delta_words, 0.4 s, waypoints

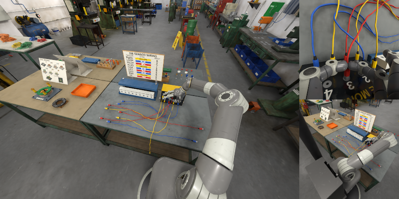R 230 775 691, -41 91 11, -88 -42 21, 0, tips 0 -16 159, 30 95 176, 0 6 161, -30 95 177. Base. Camera 890, 0 74 67, 100 0 0

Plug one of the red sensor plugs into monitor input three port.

R left 1 up 1 near 1 tipaway 0 open 18t500494499i500528483m500514499r500527483 B500500500
